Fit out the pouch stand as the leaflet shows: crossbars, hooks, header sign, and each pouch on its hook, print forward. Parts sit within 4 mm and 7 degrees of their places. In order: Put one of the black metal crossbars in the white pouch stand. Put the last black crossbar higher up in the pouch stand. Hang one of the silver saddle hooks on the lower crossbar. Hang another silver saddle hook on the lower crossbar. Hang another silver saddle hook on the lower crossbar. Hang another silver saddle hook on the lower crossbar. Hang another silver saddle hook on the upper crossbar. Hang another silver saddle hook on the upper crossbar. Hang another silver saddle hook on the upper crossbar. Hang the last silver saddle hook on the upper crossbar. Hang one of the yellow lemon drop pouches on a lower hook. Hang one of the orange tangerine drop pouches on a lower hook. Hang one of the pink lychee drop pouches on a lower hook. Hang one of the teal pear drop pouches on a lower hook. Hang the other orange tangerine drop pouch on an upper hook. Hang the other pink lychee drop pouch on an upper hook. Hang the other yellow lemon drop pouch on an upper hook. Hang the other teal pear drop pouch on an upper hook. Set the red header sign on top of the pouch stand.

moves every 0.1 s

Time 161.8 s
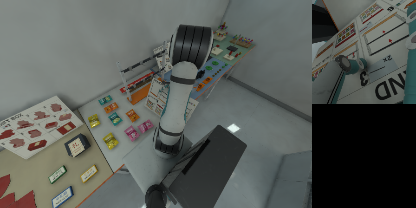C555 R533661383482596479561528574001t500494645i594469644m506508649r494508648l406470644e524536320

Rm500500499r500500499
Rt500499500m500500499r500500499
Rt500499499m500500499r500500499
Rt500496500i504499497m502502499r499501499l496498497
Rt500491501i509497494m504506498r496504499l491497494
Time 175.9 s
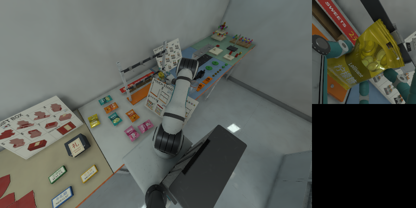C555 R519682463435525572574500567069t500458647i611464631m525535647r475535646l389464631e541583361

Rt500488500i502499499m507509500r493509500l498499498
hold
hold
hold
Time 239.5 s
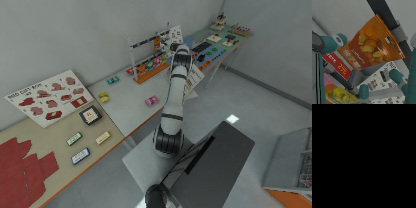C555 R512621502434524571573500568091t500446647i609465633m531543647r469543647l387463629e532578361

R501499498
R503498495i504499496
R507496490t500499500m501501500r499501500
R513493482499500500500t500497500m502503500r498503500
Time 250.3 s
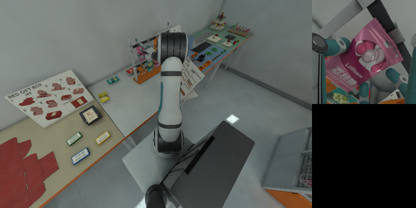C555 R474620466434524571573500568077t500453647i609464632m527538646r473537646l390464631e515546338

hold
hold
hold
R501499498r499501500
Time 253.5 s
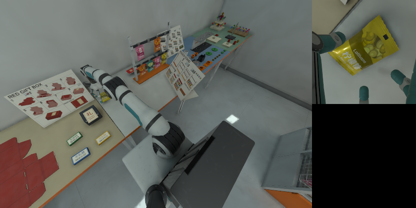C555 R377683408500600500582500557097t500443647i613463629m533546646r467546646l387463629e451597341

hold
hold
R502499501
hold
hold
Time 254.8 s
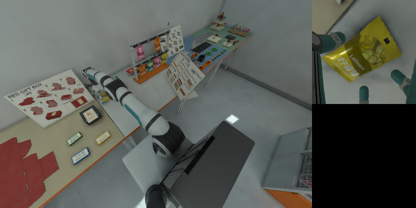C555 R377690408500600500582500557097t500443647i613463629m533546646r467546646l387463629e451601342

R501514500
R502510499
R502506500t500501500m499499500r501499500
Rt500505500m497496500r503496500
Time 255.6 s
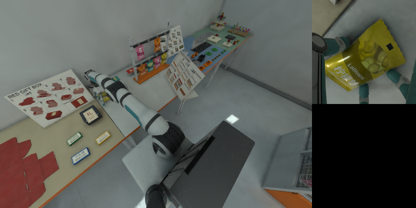C555 R377694408500600500582500557082t500451647i613463629m529540646r471540646l387463629e450605342

Rt500503499i497501503m499498500r501498500l504501504
R502495500i496501503l505501504
R502489500l504501504
R503478500499500501500i498501502r501499500
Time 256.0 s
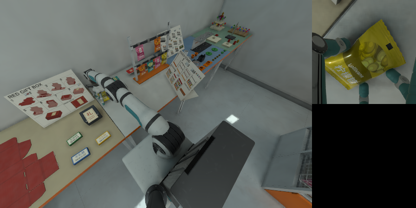C555 R377692408500600500582500557077t500454646i608465633m528538646r472538646l392465634e451604342

R507469501498499501500t500502500i497501502m499499500r501499500l502501502
R521463507496495502500l500501500
R538463514492491503500i498501501m499498500r501499500l499500499
R551466519490489506500t500502500m499498500r501499500l500500499
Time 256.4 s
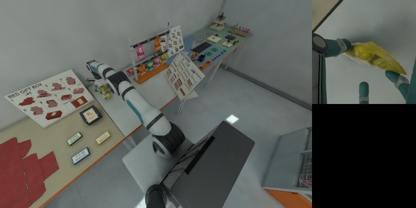C555 R385679412497600494578506563075t500455646i605466635m527537646r473537646l393466634e456591345

R556471520491488508500l501500501
R557474520493488510500i500500501r501499500l502500501
R557475519494489511500t500501500m499498500r501498500
R557476519496490513500t500501500
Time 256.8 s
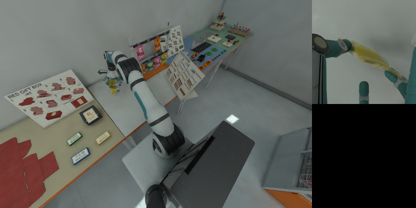C555 R411666420483597481562526575072t500457646i607465635m526536647r474535646l395466635e472576350

R558476519498492514500t500502500i501499499m499498500
R558477518500494515500i502499498m499498500r501499500
R558477518502496517500
R558477518503499519500t500502500m498498500r501499500
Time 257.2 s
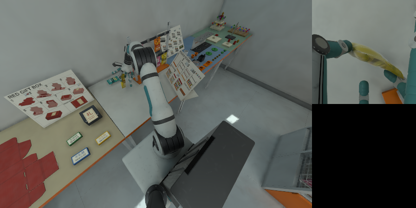C555 R432658427465591480549536579069t500458646i606465635m526535647r475534646l395466635e489565351

R558477518504502520500
R558478518506504521500l499500500
R557478517509506521500i504499497l498500499
R556477517512507520500
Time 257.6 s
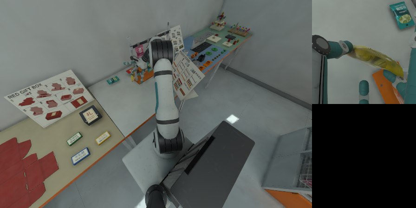C555 R458646437435575493541542581067t500459646i607465634m524534647r475534646l393465635e507557349

R555476518515509520500l498500499
R553475521518511518500i502499498l498499498
R550474524520513516500
R547473527523515513500i501500499l498499498
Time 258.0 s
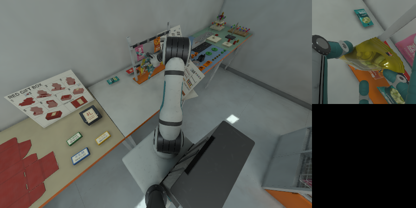C555 R480635448419554524545530584067t500459646i610464632m524534647r475534646l394466635e520552345

R544472530525517510500
R541472531525519507500
R537473533524520505500
R527478531519518503500
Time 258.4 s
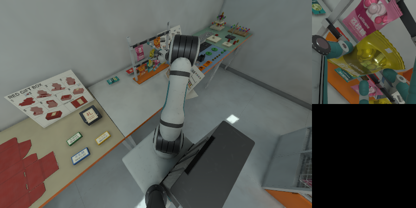C555 R497623463427531561565507575067t500459646i610464632m524534647r475534646l391465633e526549341

R516485527514514501500
R503492520508509501500
R495498512
R494500505501501500500
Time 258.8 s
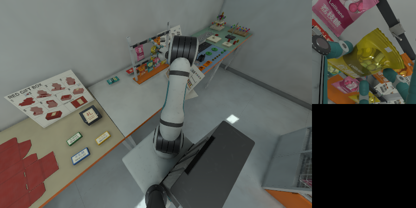C555 R499621471433524571573501568067t500459646i610464632m524534647r475534646l391464633e526550342

hold
hold
hold
hold
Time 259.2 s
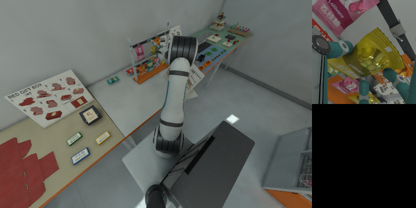C555 R499621471434524571573500568067t500459646i610464632m524534647r475534646l391464633e525551342

hold
R499499498
R498498497
hold
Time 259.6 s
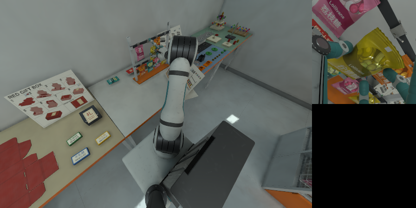C555 R498621471434524571573500568067t500459646i610464632m524534647r475534646l391464633e525550342

hold
hold
hold
R498492503
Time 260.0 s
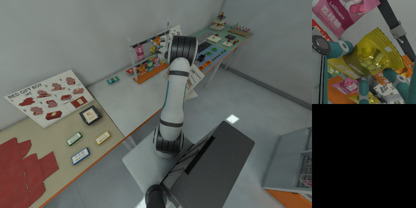C555 R498621471434524571573500568067t500459646i610464632m524534647r475534646l391464633e525550342

R496486508
R495485509
R496488508
R498493506
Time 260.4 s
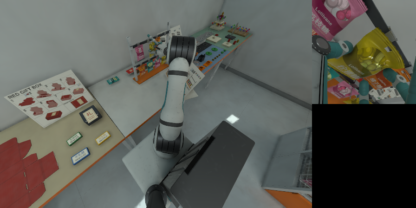C555 R497616475434524571573500568067t500459646i610464632m524534647r475534646l391464633e524551343

R499498505
R499500504
R499500503
R499500503
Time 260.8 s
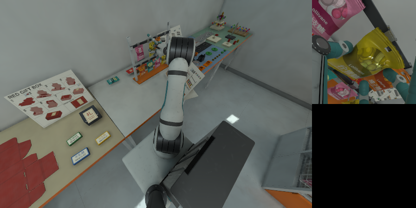C555 R496616478434524571573500568067t500459646i610464632m524534647r475534646l391464633e524552344

R499499503
R499500503
R499500503
R497500503
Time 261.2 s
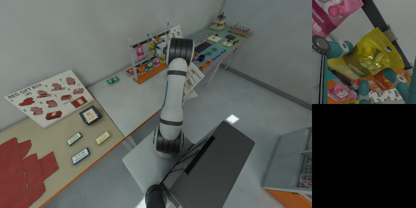C555 R496617480434524571573500568067t500459646i610464632m524534647r475534646l391464633e524554346

R495500503
R493500504
R492501505
R492502506
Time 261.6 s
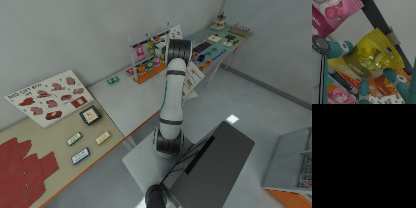C555 R492618482434524571573500568067t500459646i610464632m524534647r475534646l391464633e523555348

R493502507
hold
R499499500
hold
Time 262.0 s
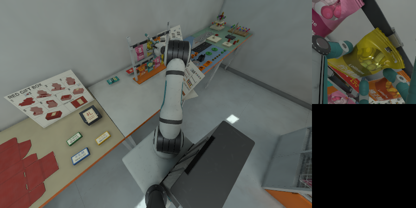C555 R491618484434524571573500568067t500459646i610464632m524534647r475534646l391464633e522557349

hold
hold
hold
hold
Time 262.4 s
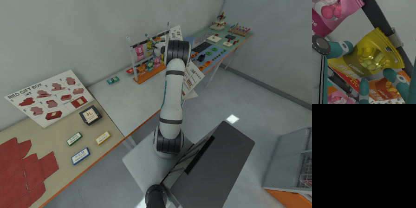C555 R491618484434524571573500568067t500459646i610464632m524534647r475534646l391464633e522557349

hold
hold
hold
R500500498
R500501498l497499497
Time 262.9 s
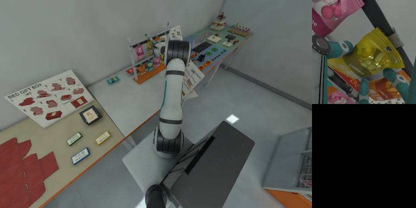C555 R491618484434524571573500568067t500459646i610464632m524534647r475534646l391464633e522557349

Rt500497500i501500499m502502500r498502500
R500499499t500491500i502499498m505506500r495507500l496499496
Rt500488500m507509500r493509500
Ri502499498r495508500
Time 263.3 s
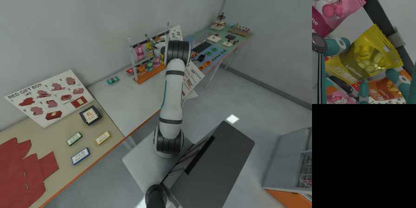C555 R491619484434524571573500568077t500453646i611464631m527538647r472538646l390464632e522557349

Rt500495500l497499497
hold
hold
Rl496499496
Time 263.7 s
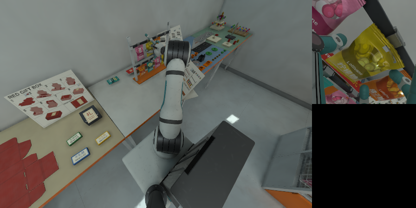C555 R491619484434524571573500568091t500446646i613463629m531543647r469544646l390464632e522557349

R503497495
R507496490t500498500m501502500r499501500
R514494481500499499500t500497500m502503500r498502500
R517494471500496497500r498502500
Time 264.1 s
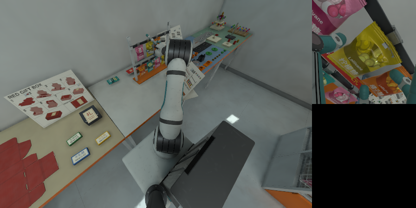C555 R494618480434524571573500569094t500445646i613463629m532545647r468544646l389464631e524555347

R505500460500488490500
R489507454501480481500
R480509458505476476500
R477508465508475475500
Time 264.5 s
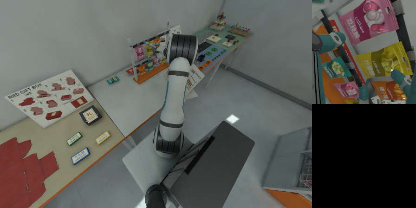C555 R492620463426539555552482583097t500443646i613463629m533546647r467546646l389464631e524548340

R477506470510474475500
R477505473511473475500
R478504475512473476500
R478504477512473477500
